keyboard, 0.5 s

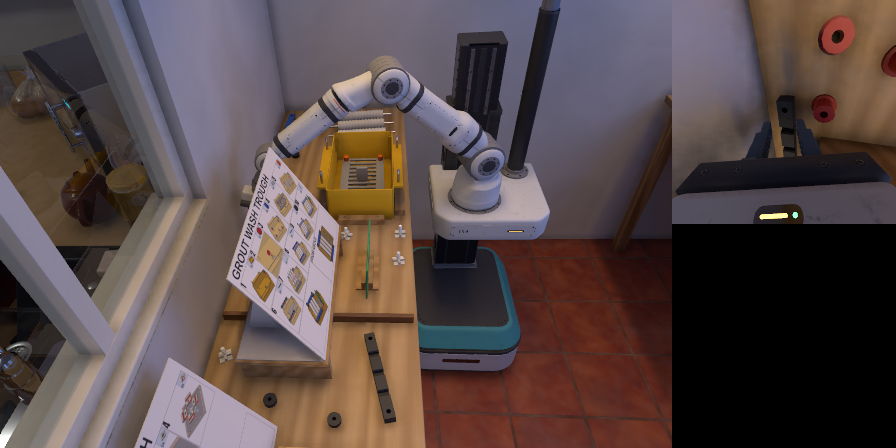R -303 911 1007, -30 94 -18, 96 29 -6, 35. Base. Camera 964, -5 67 74, 100 8 0

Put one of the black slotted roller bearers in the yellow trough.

> a5 f25
